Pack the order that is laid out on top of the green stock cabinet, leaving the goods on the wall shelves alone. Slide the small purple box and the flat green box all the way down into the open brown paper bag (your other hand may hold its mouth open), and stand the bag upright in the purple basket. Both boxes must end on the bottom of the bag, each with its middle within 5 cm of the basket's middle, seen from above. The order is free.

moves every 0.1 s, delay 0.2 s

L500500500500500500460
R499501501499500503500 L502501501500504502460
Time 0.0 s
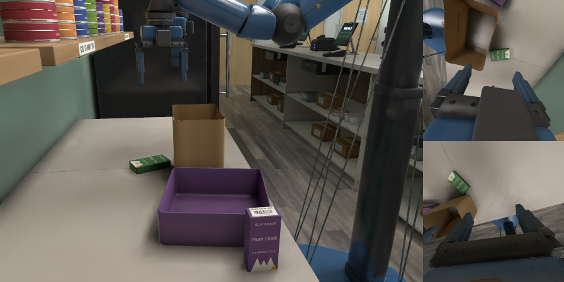C518 R473526514498600499498501600094e539495554 L469532466499600501404499474094e545497476

R496503502496501507500 L504502503499511505460
R490509503491502515500 L508505507498520506500
R484514505486502525500 L512507510497530505500
R481516508483502530500 L515509512496536504461
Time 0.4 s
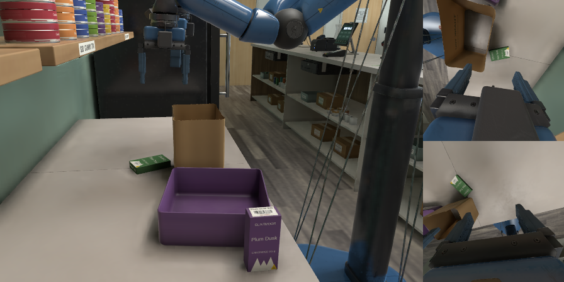C518 R471528514490599494499506600094e540498555 L469533466494600500401494485086e547500477

R481515509482503531500 L516510512495538503500
R484511507485503527500 L517510512494539503500
R489507504489502520500 L516510512494539503500
R493504502493501512500 L515511511494538503500
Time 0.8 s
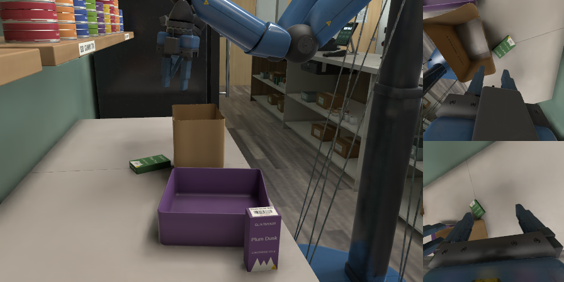C518 R464535518449582473495529596094e555517567 L476537472488599499409489539040e555509480

L515511510493538504500
L515511511492538505500
L514510511491536504500
L512508509492529503500
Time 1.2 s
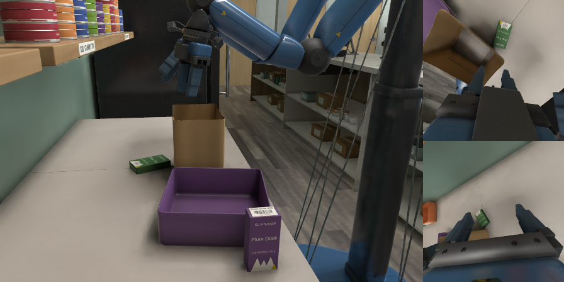C518 R461536519437571467491536593094e564523573 L483542477480598498447491584040e565518483

L509505507494521502500
L505503504497513501500
hold
hold
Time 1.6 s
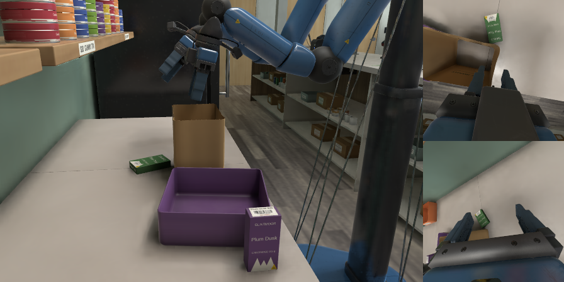C518 R461536519437571467491536593094e564523573 L488545480475597496484500599040e574523485

hold
hold
hold
hold
L500504500500500497500
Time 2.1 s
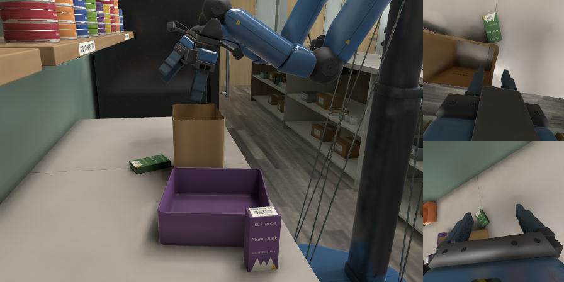C518 R461536518438571467491536593094e564523573 L487545480475597497486500599040e574523485

R500500500 L499509500501500494500
L498515500501500491500
L498521500501500488500
L499526500501500489500
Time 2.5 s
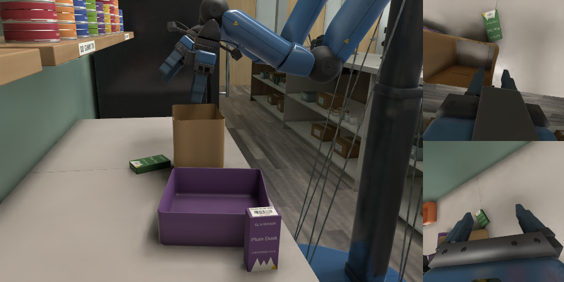C518 R461536519437571467491536593094e564523573 L487547480479598497486500599040e573522485

L499529500501500492500
L500530500501500495500
L501528500
L501523500
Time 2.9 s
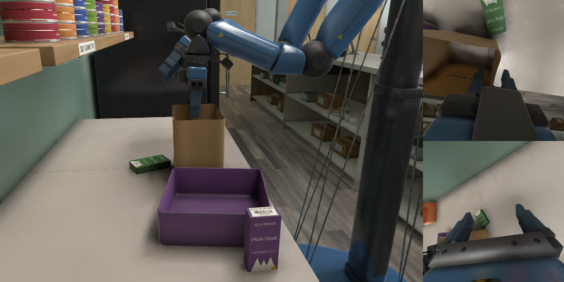C518 R461536519438571467491536593094e564523573 L486559480495600499486500599040e567519484

L500518500
L500510500
hold
hold
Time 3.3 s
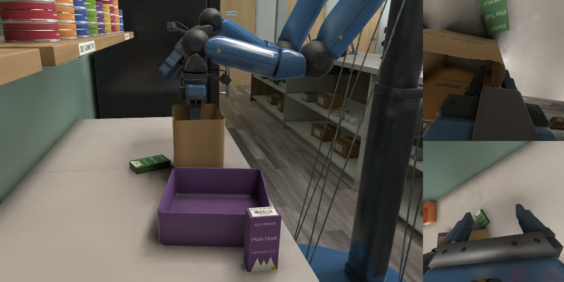C518 R461536519437571467491536593094e564523573 L487569480497600499486500599040e568520484

L500499501500500500460
hold
hold
hold
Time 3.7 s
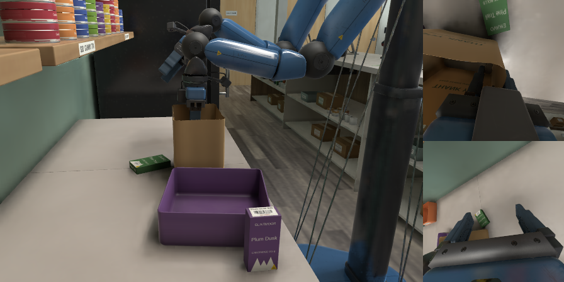C518 R461536519438571467491536593094e564523573 L487570480496600499486500599040e568520484

hold
hold
hold
hold
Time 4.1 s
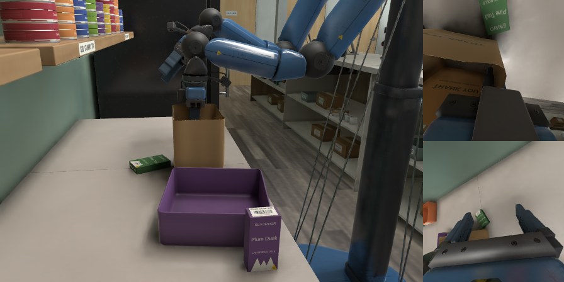C518 R461536519438571467491536593094e564523573 L487570480496600499486500599005e568520484

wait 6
L495490499
L489478499
L483466499
L478458499
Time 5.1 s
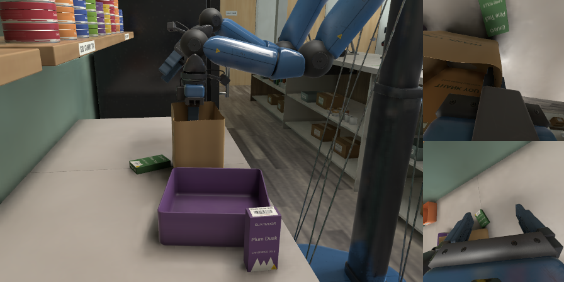C518 R461536519437571467491536593094e564523573 L485567480496600499486500599005e567519484

L475453499
L476452497500499500500
L478453491500495500500
L481458482500491500500
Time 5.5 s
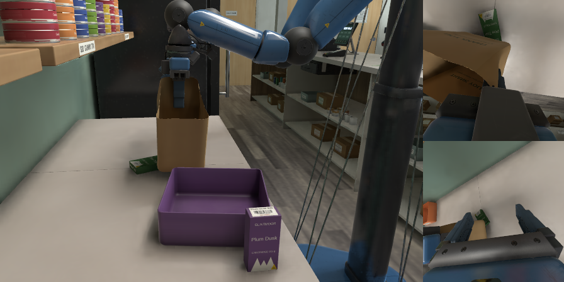C518 R461536519437571467491536593094e564523573 L475549480496600500486500599005e556511484

L488471473500487501500
L495484467500483501500
L502494466499481501500
L505498466499481501500
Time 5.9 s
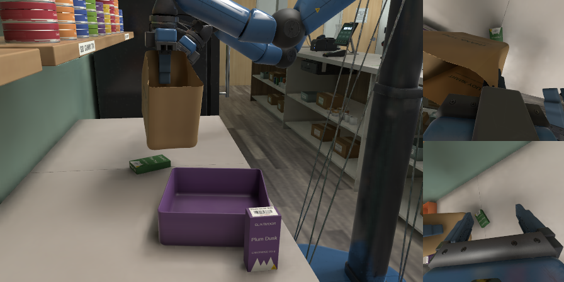C518 R461536519438571467491536593094e564523573 L468533471496600499470500595005e546500480

L508500466500482501500
L509499466500482501500
L509500466499482501500
L509500466499482501500
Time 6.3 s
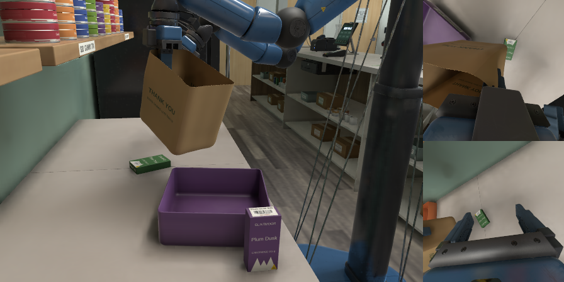C518 R461536518438571467491536593094e564523573 L471532455495600498444499583005e547499473

L511500466500482501500
L513500466500482502500
L514500467500482502500
L514500468500482501500
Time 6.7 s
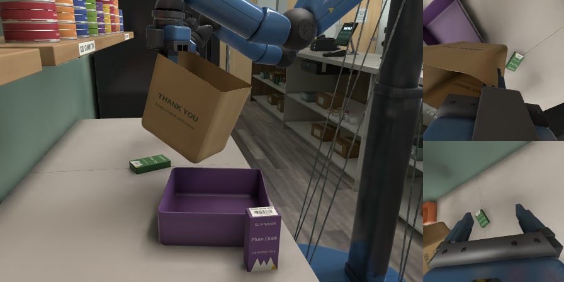C518 R461536519438571467491536593094e564523573 L475532440494600496423499564005e550500466

L514499468500482501500
L515499468500481502500
L516499469500482502500
L516500470500482501500
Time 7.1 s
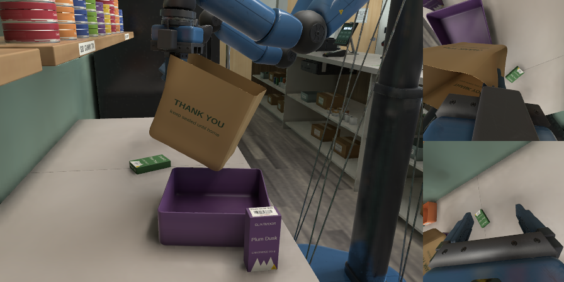C518 R461536519438571467491536593094e564523573 L481532425493600494409496540005e553502460

L516500471500482501500
L514500473500484502500
L510499479500488502500
L506499485500492501500
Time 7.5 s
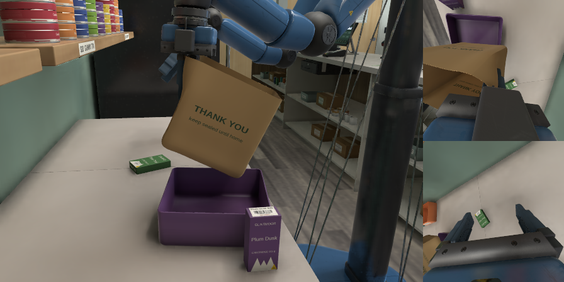C518 R461536519438571467491536593094e564523573 L488532412493599492401494514005e557503454

L502500493500496500500
L500500498
hold
L500499501500500500500
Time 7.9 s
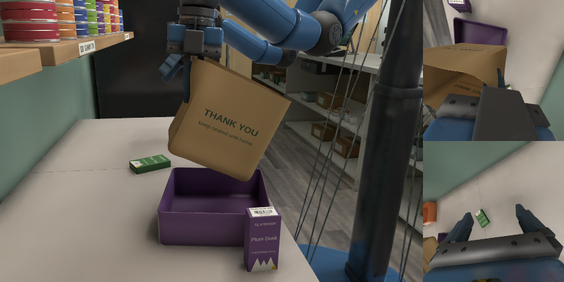C518 R461536518437571467491536593094e564523573 L490532407492599492400493503005e558502451

hold
hold
hold
hold
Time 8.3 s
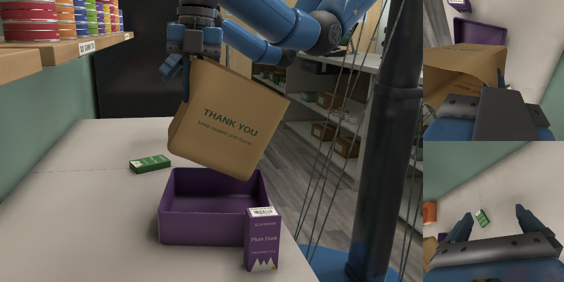C518 R461536519438571467491536593094e564523573 L490532407492599492400493503005e558502451

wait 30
L503508502500501500500
L505518505500502500500
L506528507500503500500
L505533507500503500500
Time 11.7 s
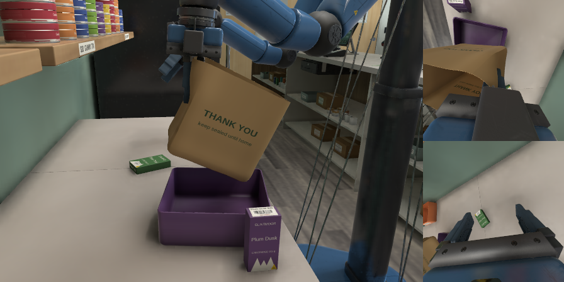C518 R461536519438571467491536593094e564523573 L491534407492599492400493504005e559503451

L503535505
L501534503
L497530502
L493526501500499501500
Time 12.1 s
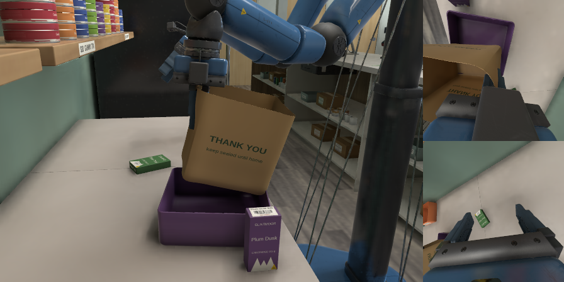C518 R461536519438571467491536593094e564523573 L492548410492599492401493507005e563509454

L488521500500498501500
L485518500500498500500
L484516499500498500500
L484516499500498501500
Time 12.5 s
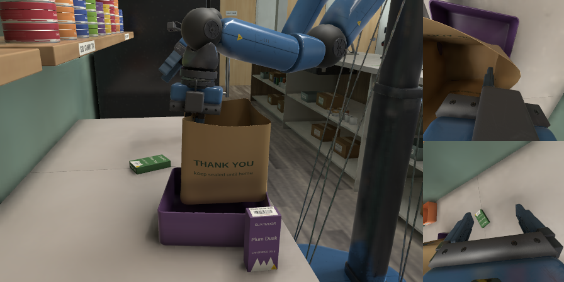C518 R461536519437571467491536593094e564523573 L489560410492599493400492506005e563509455

L487514499500498501500
L490511500500498500525
L494506500
hold
